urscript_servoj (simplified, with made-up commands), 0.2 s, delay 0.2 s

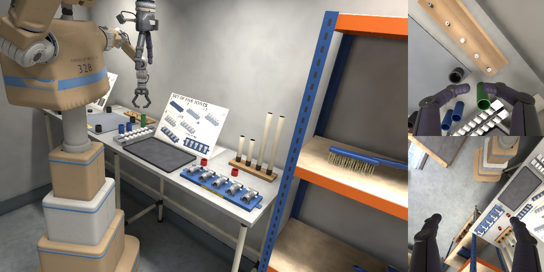R joints 149 12 -121 86 -84 58 61, 363 -187 541, 0 0 -100, 0 100 0, 126, tips 0 -74 146, 0 74 147. L joints 77 101 -122 88 -45 4 -88, 118 641 109, 0 -1 -100, 97 24 0, 19, tips 0 18 130, 0 -17 131. Torso joints 698. Base. Camera 597 -1042 670, -1 92 -39, 99 6 10
right: servoj([2.6014, 0.2043, -2.1178, 1.4978, -1.4597, 1.0082, 1.0562])
right: rq_move(0)
right: set_thumb([0.000, -0.074, 0.146])
right: set_index([0.000, 0.074, 0.147])
left: servoj([1.3357, 1.7547, -2.1232, 1.5402, -0.7897, 0.0671, -1.5315])
left: rq_move(217)
left: set_thumb([0.000, 0.018, 0.130])
left: set_index([0.000, -0.017, 0.131])
set_torso([0.698])
set_base([0.000, 0.000, 0.0000])

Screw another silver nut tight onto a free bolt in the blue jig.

right: servoj([2.5977, 0.2075, -2.1156, 1.5013, -1.4575, 1.0035, 1.0604])
left: servoj([1.1241, 1.5887, -2.3946, 1.1792, -0.3222, 0.3772, -1.2964])
left: rq_move(216)
left: set_index([0.000, -0.018, 0.131])
set_torso([0.699])
